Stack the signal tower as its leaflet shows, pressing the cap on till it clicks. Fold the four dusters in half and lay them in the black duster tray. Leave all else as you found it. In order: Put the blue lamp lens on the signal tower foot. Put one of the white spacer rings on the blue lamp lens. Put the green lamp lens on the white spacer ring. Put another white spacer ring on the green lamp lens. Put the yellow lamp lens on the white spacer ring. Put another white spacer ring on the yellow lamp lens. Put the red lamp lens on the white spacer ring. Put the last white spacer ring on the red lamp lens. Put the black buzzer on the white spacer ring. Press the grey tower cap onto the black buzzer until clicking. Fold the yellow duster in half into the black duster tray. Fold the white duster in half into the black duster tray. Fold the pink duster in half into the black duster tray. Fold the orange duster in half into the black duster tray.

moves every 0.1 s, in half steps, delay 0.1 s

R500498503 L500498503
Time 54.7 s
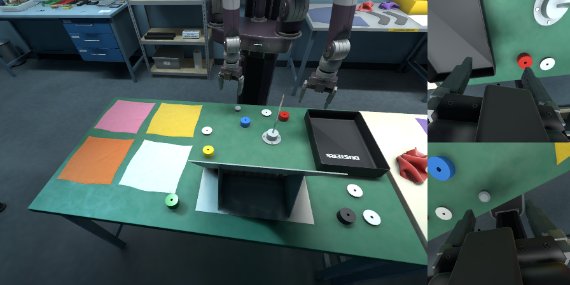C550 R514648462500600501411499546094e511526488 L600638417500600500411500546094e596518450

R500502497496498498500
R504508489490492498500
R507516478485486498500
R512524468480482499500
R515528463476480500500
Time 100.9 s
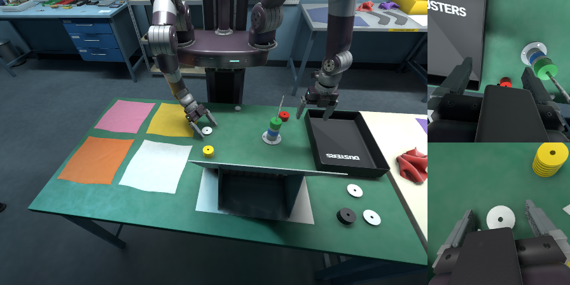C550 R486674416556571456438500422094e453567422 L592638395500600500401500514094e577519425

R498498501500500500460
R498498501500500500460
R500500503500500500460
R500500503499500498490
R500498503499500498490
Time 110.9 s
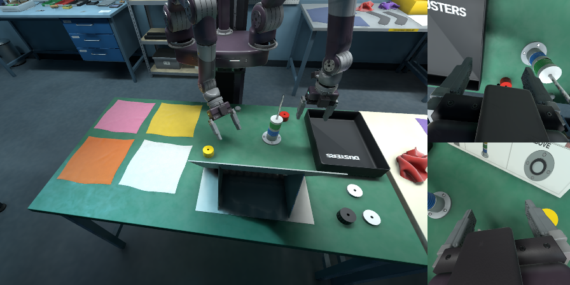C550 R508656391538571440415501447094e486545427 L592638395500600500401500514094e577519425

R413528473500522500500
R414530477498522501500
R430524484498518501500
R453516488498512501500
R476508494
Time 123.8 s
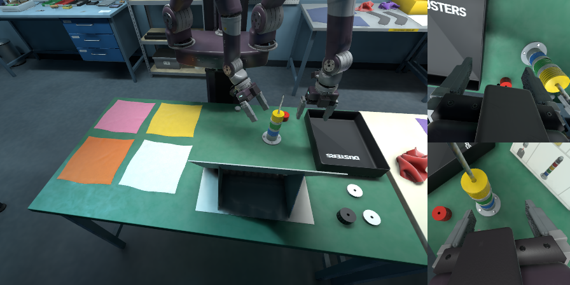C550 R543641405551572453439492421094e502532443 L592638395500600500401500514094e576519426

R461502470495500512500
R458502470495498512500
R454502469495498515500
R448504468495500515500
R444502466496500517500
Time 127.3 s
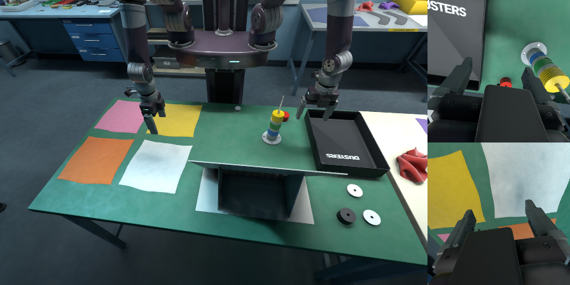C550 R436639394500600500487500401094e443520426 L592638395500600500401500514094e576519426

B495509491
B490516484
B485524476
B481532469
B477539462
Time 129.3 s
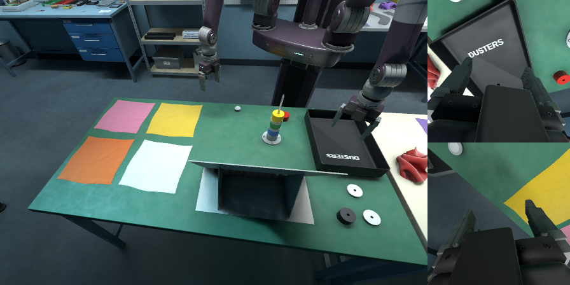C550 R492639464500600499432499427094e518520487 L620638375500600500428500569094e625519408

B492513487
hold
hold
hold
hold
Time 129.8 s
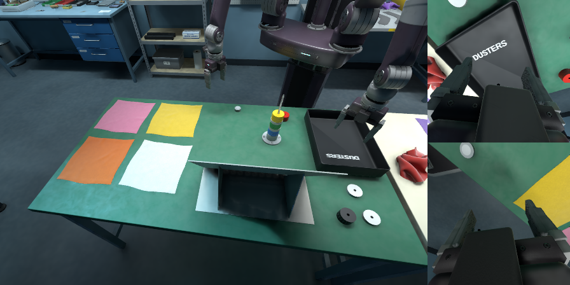C550 R496639467500600499429499429094e521520489 L621638373500600500430500571094e627519407

hold
L504506489496494501500
L502514475491488502500
L501522459486482502500
L503526449481478503500
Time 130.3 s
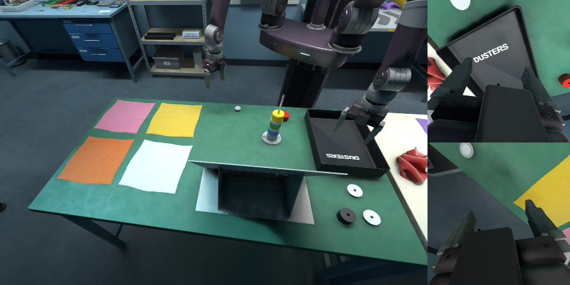C550 R496639467500600499429499429094e521520489 L621640370499600498427501568094e627521406

L505530448483476504500
L505528448481476506500
L506526449478476506500
L508526451478478506500
L506526452481478506500
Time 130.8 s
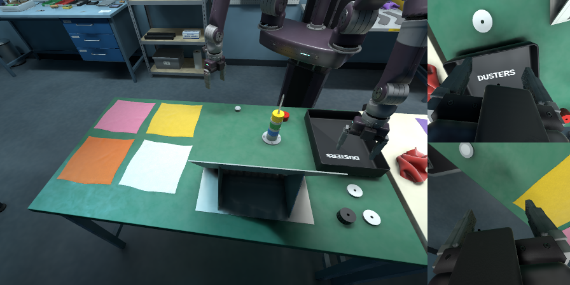C550 R496639467500600499429500429094e521520489 L622648356498598481414508550094e628529400

L506524452481476509500
L507524454481476509500
L510524457481478509500
L511522458481478509500
L511520458479478510500
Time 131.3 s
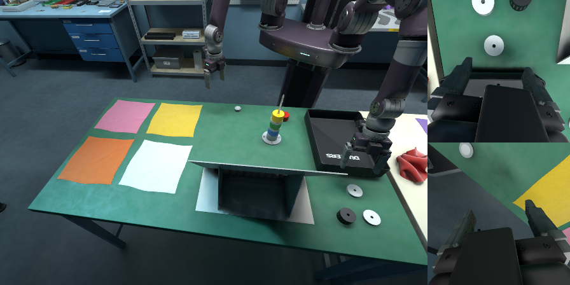C550 R496639467500600499429500429094e521520489 L623656343497594465405507529094e629539395

L511520461479478510500
L511518464481480511500
L510514472484484509500
L507508483490488506500
L502502493494494502500
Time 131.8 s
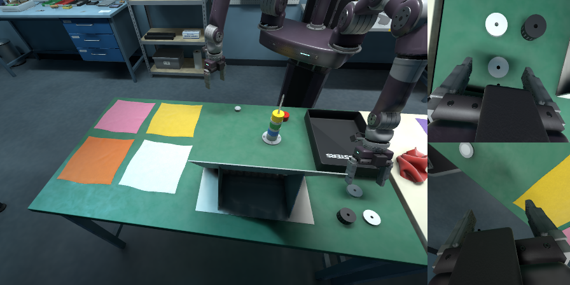C550 R496639467500600500429500429094e521520489 L626662333496586450400501509094e631549392

hold
hold
L501496502
hold
L500498500
L498506501
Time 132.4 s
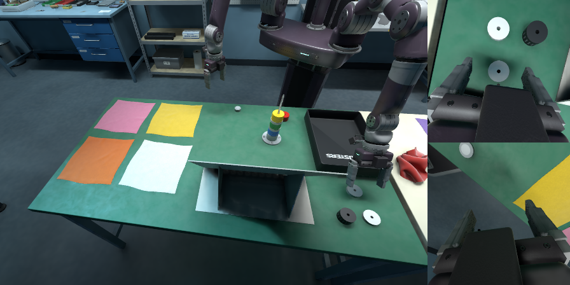C550 R496639467500600500429500429094e521520489 L626662331497585448400500507094e631550392

L497516500
L497528497498500501500
L497536497
L497538497
L496536495
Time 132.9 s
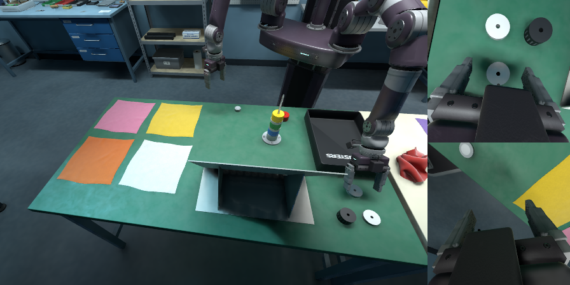C550 R496639467500600500429500429094e521520489 L626669330496585447400500507094e631556390

L496528498
L497518500
L500508503
hold
hold
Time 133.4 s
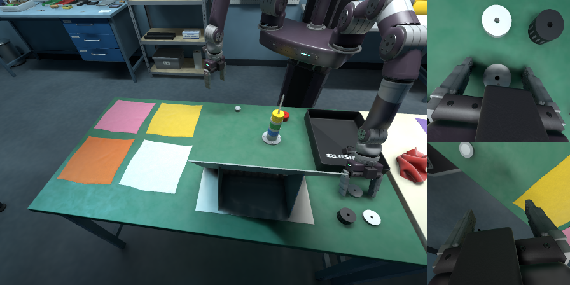C550 R496639467500600499429500429094e521520489 L625676329496585447400500507094e630563389

L501498502500500500460
L500498503499500498460
L500498503499500498460
L500498500500500500460
L500498500500500500460
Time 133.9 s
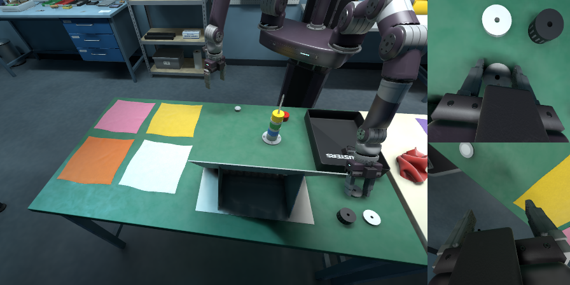C550 R496639467500600500429500429094e521520489 L625676330497585447400500507054e630563389

L501498502500500500460
L501498502
hold
L501498502500500500490
L501498502500500500490
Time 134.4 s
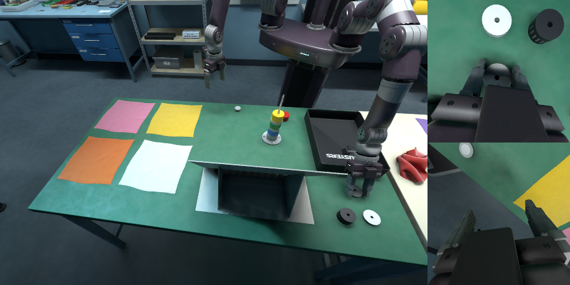C550 R496639467500600500429500429094e521520489 L625676329496585447400500507049e630563389

L501498502499500498490
hold
L500498503500500500500
hold
hold
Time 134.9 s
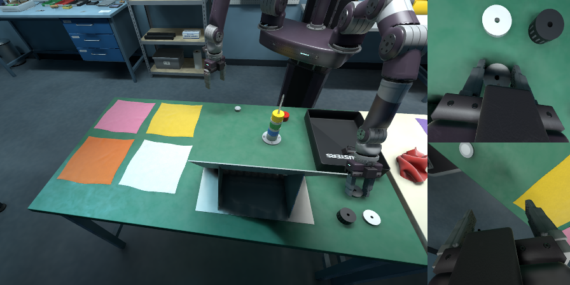C550 R496639467500600500429500429094e521520489 L625676329497585447400500507049e630563389

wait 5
L500496503
hold
hold
hold
L501474502
L500448503
L501426504
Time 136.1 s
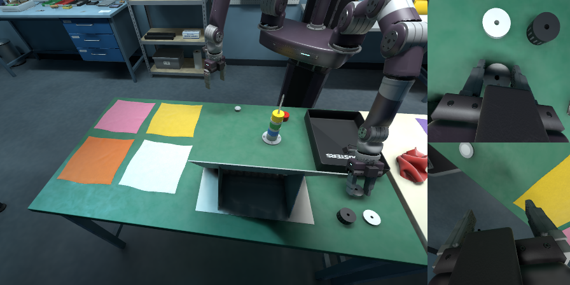C550 R496639467500600500429500429094e521520489 L625672329497585447400500507049e630561389

L500412506
L497410505
L492412509500502500500
L480412517500506500500
L468412528500508500500
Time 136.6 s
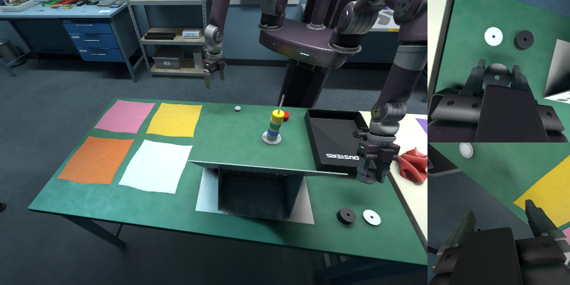C550 R496639467500600500429500429094e521520489 L624649331496585447400500508049e630541395

L458410537500510500500
L450412546501514502500
L443418553501516502500
L439424558502516499500
L436432561502518499500
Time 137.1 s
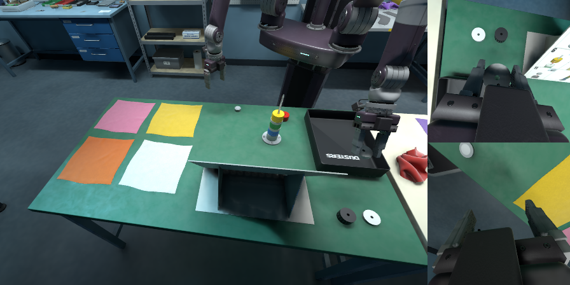C550 R496639467500600500429500429094e521520489 L610625344490584448402501520049e625517412

L435440562501520502500
L438454562501520502500
L439464561501520502500
Re501500502 L437474558501520502500e482474534
L435482559500520500500
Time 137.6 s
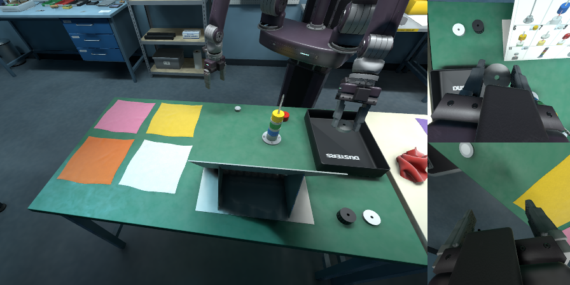C550 R496639467500600499429499429094e521520489 L594613359480585450407500537049e621507426

L435486562500522500500
L430486566501524502500
L430488572503526500500
L430488577500528500500
L429490583501528502500
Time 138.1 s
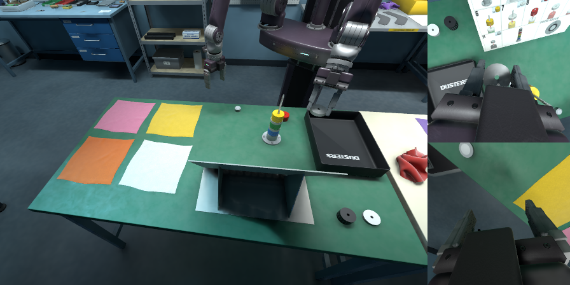C550 R496639467500600500429500429094e521520489 L579610375472585455416501555049e618504433

L429492586501530502500
L431492592501532502500
L437494595501530502500
Re501500502 L451496580501524502500e482490521
L465498560500520500500
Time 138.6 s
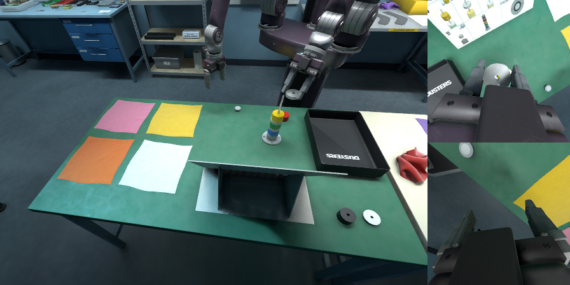C550 R496639467500600499429500429094e522520489 L561608398460585465434501576049e614501443

L479500534
hold
hold
R501498502
hold
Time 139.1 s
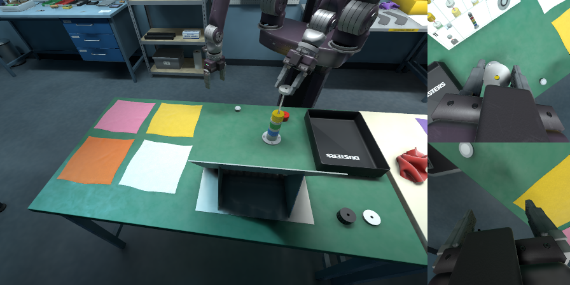C550 R496639467500600499429500429094e521520489 L559609402458585467438501579049e613500444

L497500500
L494502500
L496506501
L498506501
L501508502
L503508500
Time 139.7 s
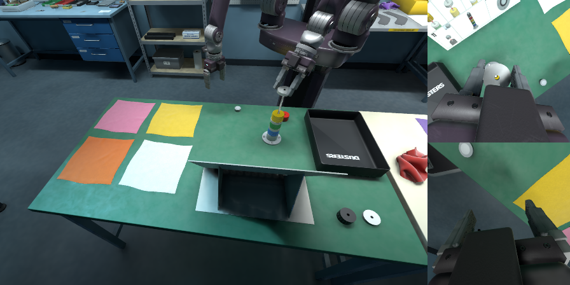C550 R496639467500600499429500429094e521520489 L557610402459585467438501579049e611501443

L503508500
L501510502
L501512502
L501512502
L503514503
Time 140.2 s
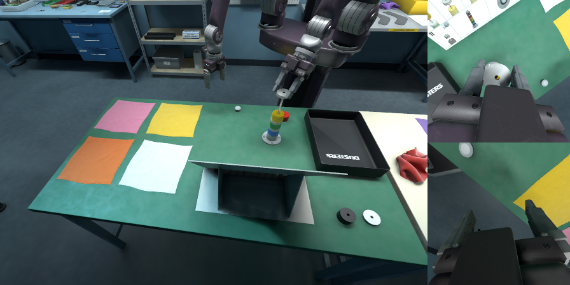C550 R496639467500600499429500429094e521520489 L558613402459585467438501579049e609503442

L501514502
L501512502
L501510502
L501506502
hold
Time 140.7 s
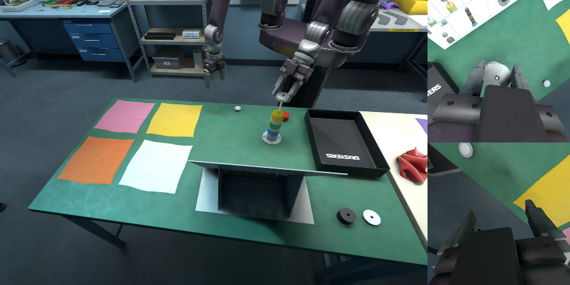C550 R496639467500600499429500429094e521520489 L558617402459585467438501579049e607505440

hold
L501510502
L501526502
L501540502
L501550502
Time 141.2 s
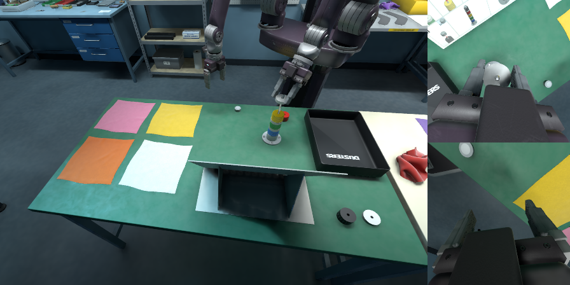C550 R496639467500600499429499429094e521520489 L558620402459585467438501579049e605507438

L501554502
L501552502
L501540502
L501526502
L501512502
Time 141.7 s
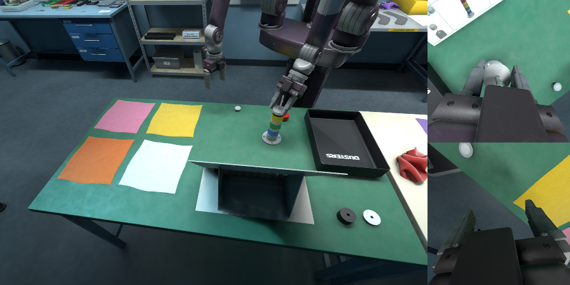C550 R496639467500600499429499429094e521520489 L558634402458585467438500579049e597518432

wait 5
L503498500
hold
hold
hold
L501498502500500500540
L501498502500500500540
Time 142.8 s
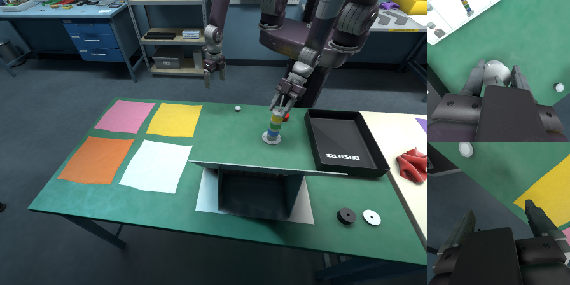C550 R496639467500600499429500429094e521520489 L558636402458585467438501579054e596519431

L501498502500500500540
hold
hold
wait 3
L516498512
L532498525
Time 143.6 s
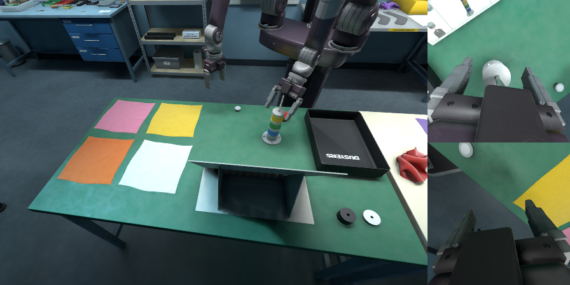C550 R496639467500600499429500429094e521520489 L558636402459585467438501579094e596519431

L544496536
L551498540
L543502534
L531508523
L520512517500504500500
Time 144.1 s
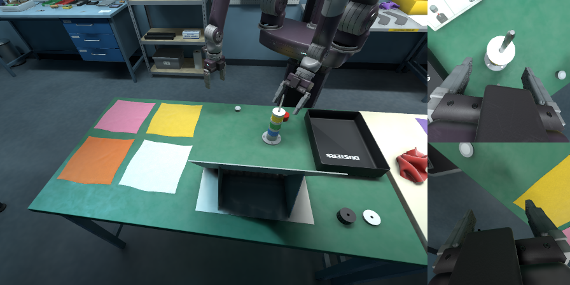C550 R496639467500600499429500429094e521520489 L568635410458585467438501579094e599517434

L515512514500506500500
L514514517499508498500
L514516517499510498500
L513516518499514498500
L511518519497516497500
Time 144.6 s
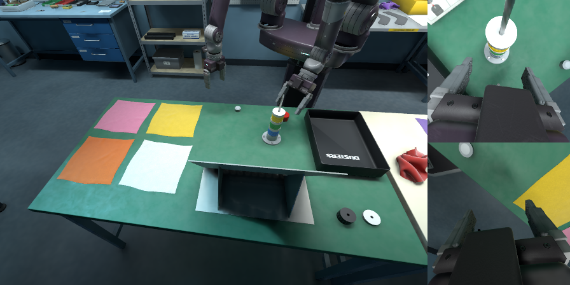C550 R496639467500600499429500429094e521520489 L573639415457585469443501582094e598521432

L511520522499518496500
L511522525500520497500
L512524526500522497500
L511526528500526497500
L511530530502528496500
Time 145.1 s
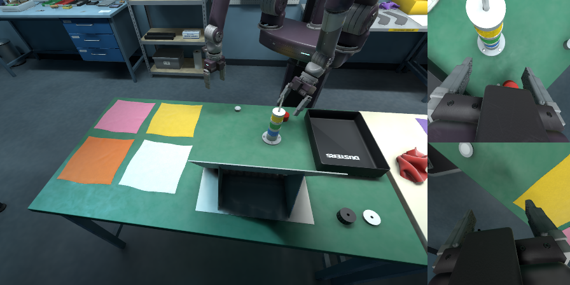C550 R496639467500600499429500429094e521520489 L576646421454586477461504592094e596528429

L510532533502530496500
L510536536502532496500
L513540539503532497500
L514542541503534497500
L516542542506534498500
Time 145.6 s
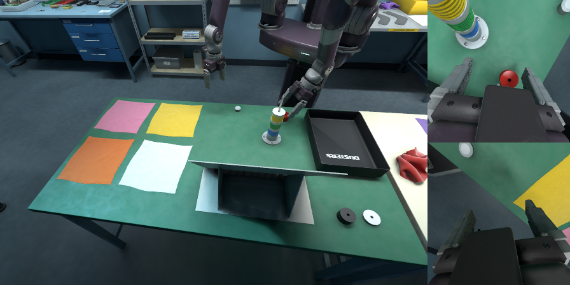C550 R496639467500600499429499429094e521520489 L578655430453588491487503599094e595537425

L514536538504530499500
L511526528503522500500
L508512515
L504502505502502499500
L501498502
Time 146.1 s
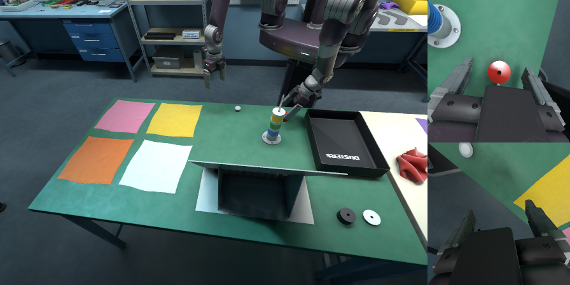C550 R496639467500600499429500429094e521520489 L581664438453588504509500600094e595547421

hold
L501502502
L500510503
L498520504
L495530504
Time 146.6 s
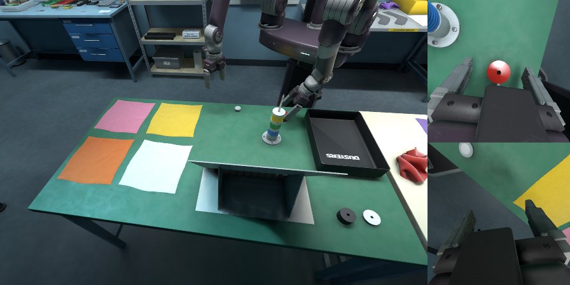C550 R496639467500600499429500429094e521520489 L581665438454588504509500600094e594547421

L495536504
L497532505
L498522504
L501510502
hold
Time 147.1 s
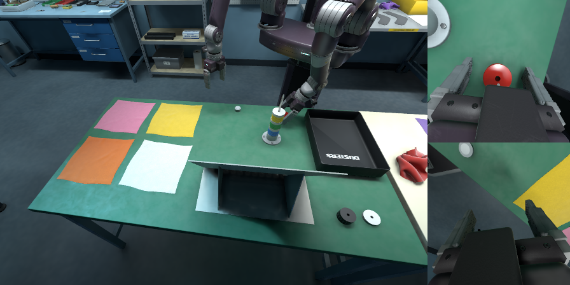C550 R496639467500600499429500429094e521520489 L580674439454588504509500600094e591557421

hold
L501498502500500500460
L501498502500500500460
L500498500500500500460
L500498500500500500460
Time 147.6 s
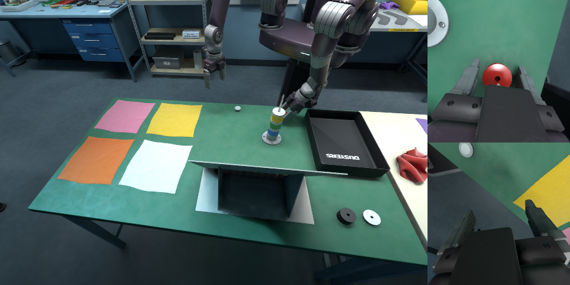C550 R496639467500600499429500429094e521520489 L580674439454589504509500600054e591557421

L501498502498500501460
L501498502498500501490
L501500502500500500490
L501500502500500500490
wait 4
L501478502
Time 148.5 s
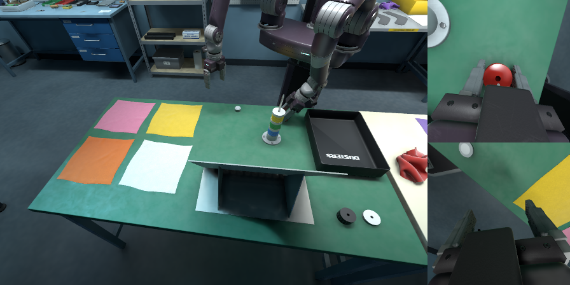C550 R496639467500600499429500429094e521520489 L580674439453588504509500600049e591557421

L501454502
L498432501
L497418500
L495408497501496502500
L492404494501492502500
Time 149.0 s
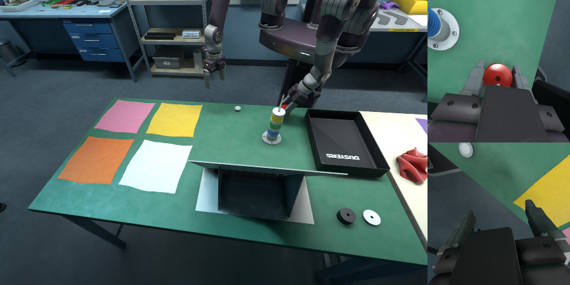C550 R496639467500600500429500429094e521520489 L579660439454588504509501600049e593542424

L487400488500484500500
L483398483500478500500
L482400479501474502500
L479406473501470502500
L475414469500468500500
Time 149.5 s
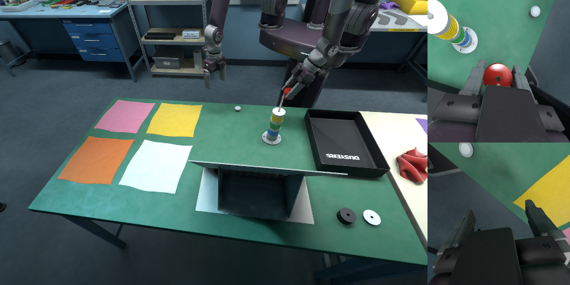C550 R496639467500600500429500429094e521520489 L575631434453588495490500599049e606508440

L474424467500468500500
L473438463500470500500
L473452457500472500500
L470462447500472500500
L466466437498470501500
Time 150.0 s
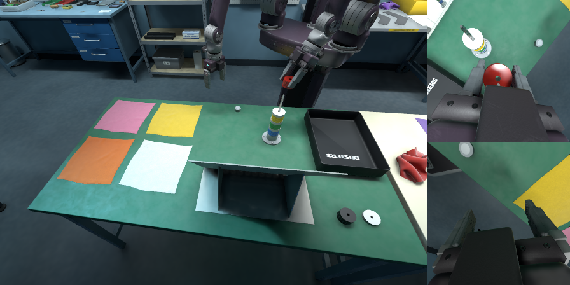C550 R496639467500600499429500429094e521520489 L568615425456589484465500594049e614499447

L464470425498470501500
L466476418498472501500
L475484429498476501500e493514482
L485490447498482501500
L495492470
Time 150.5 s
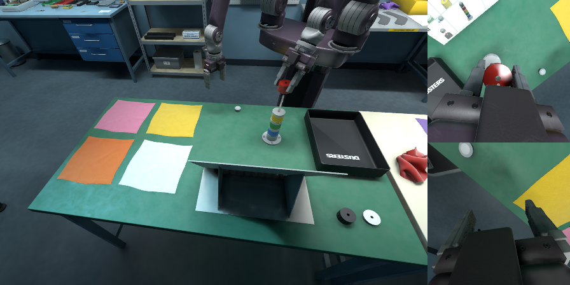C550 R496639467500600499429500429094e522521489 L559609406462589473442500581049e612499444

hold
hold
hold
L503502503
L504504505
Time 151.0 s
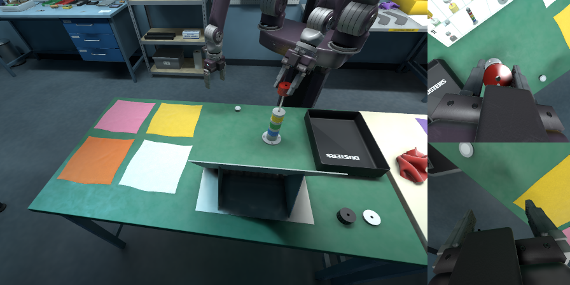C550 R496639467500600499429500429094e522521489 L558608402463588471439500579049e612500443

L503504503
L503506503
L503508503
L501510502
L501510502
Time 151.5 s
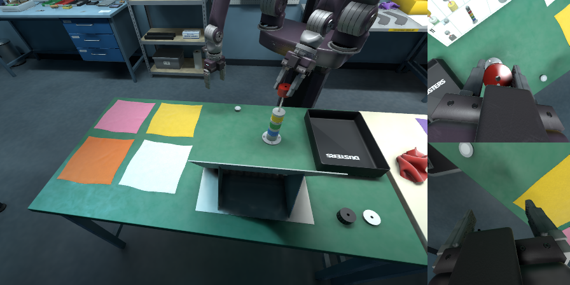C550 R496639467500600499429500429094e522521489 L558610402463588471439500579049e611502443

L501510502
L501510502
L501512502
L501514502500498500500
L501516502
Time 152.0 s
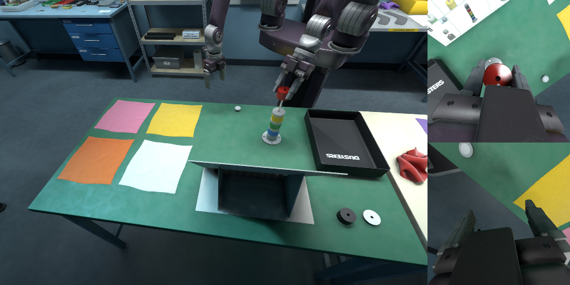C550 R496639467500600499429500429094e522521489 L558614402463588471439500579049e609503441

L503518500
L503520500
L503520503
L503520503
L501512502e558562545
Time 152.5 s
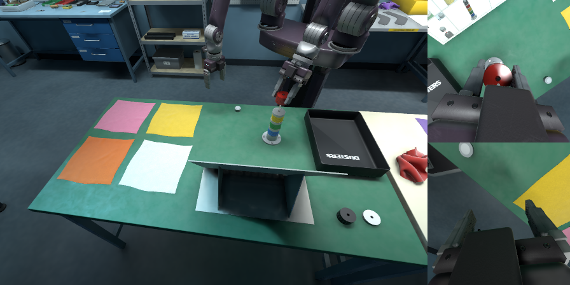C550 R496639467500600499429500429094e522521489 L558620402463588471438500579049e606506439

Le563556548
Le566554551
Le565554550
hold
hold
L501510502
